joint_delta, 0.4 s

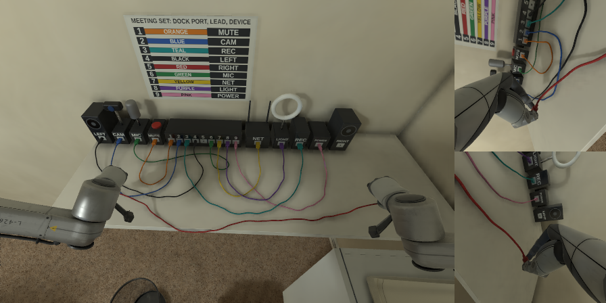R joints 29 91 -84 134 -8 -73 72, 446 -492 67, 9 -64 -77, 99 14 0, 0, tips 17 39 135, 17 62 136, 7 48 70, -11 46 62. L joints 56 75 -105 136 1 -89 77, 488 384 67, 10 64 -76, -99 17 1, 0, tips 17 -39 134, 17 -62 136, 7 -48 71, -11 -45 62. Torso joints 883. Base. Head 0 47. Camera 135 -1 632, 68 0 -73, 0 -100 0

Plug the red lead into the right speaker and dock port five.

R499535509446415696456500t501513496i502487495m500501499r500501499 L529470493478445605411501t501489497i502513496m500500499r500499499 T501 B500500500 E500500
